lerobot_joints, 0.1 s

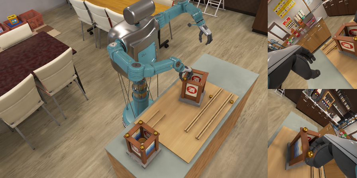R joints 102 23 -105 101 83 -42 19, 459 22 1055, 0 -1 -100, 45 89 -1, 29, tips 15 26 124, 24 69 125, 6 70 125. L joints 109 90 -89 131 76 -73 44, 401 361 1154, 0 -1 -100, -100 0 0, 35, tips 15 -22 124, 24 -72 125, 6 -71 125. Torso joints 380. Base. Camera 986 -939 2101, -52 45 -73, 73 68 -10
{"right_j1.pos": 101.6, "right_j2.pos": 23.3, "right_j3.pos": -104.5, "right_j4.pos": 100.8, "right_j5.pos": 83.1, "right_j6.pos": -42.1, "right_j7.pos": 18.7, "right_grip.pos": 30, "right_thumb_x.pos": 15.4, "right_thumb_y.pos": 25.5, "right_thumb_z.pos": 123.7, "right_index_x.pos": 23.7, "right_index_y.pos": 69.4, "right_index_z.pos": 124.8, "right_middle_x.pos": 6.3, "right_middle_y.pos": 70.0, "right_middle_z.pos": 124.6, "left_j1.pos": 108.7, "left_j2.pos": 89.7, "left_j3.pos": -89.0, "left_j4.pos": 131.2, "left_j5.pos": 75.6, "left_j6.pos": -73.4, "left_j7.pos": 43.8, "left_grip.pos": 36, "left_thumb_x.pos": 15.5, "left_thumb_y.pos": -21.7, "left_thumb_z.pos": 124.2, "left_index_x.pos": 23.8, "left_index_y.pos": -71.7, "left_index_z.pos": 124.8, "left_middle_x.pos": 6.3, "left_middle_y.pos": -71.2, "left_middle_z.pos": 124.9, "t1.pos": 380.0, "forward.pos": 0.0, "left.pos": 0.0, "turn_left.pos": 0.0}

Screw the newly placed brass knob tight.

{"right_j1.pos": 95.4, "right_j2.pos": 22.6, "right_j3.pos": -97.0, "right_j4.pos": 91.7, "right_j5.pos": 101.9, "right_j6.pos": -47.9, "right_j7.pos": -18.9, "right_grip.pos": 26, "right_thumb_x.pos": 15.3, "right_thumb_y.pos": 28.1, "right_thumb_z.pos": 124.3, "right_index_x.pos": 23.7, "right_index_y.pos": 67.7, "right_index_z.pos": 125.4, "right_middle_x.pos": 6.3, "right_middle_y.pos": 68.2, "right_middle_z.pos": 125.3, "left_j1.pos": 108.7, "left_j2.pos": 89.6, "left_j3.pos": -89.0, "left_j4.pos": 131.2, "left_j5.pos": 75.6, "left_j6.pos": -73.4, "left_j7.pos": 43.7, "left_grip.pos": 36, "left_thumb_x.pos": 15.5, "left_thumb_y.pos": -21.1, "left_thumb_z.pos": 124.1, "left_index_x.pos": 23.8, "left_index_y.pos": -71.6, "left_index_z.pos": 124.8, "left_middle_x.pos": 6.3, "left_middle_y.pos": -71.6, "left_middle_z.pos": 125.0, "t1.pos": 380.1, "forward.pos": 0.0, "left.pos": -0.1, "turn_left.pos": 0.0}
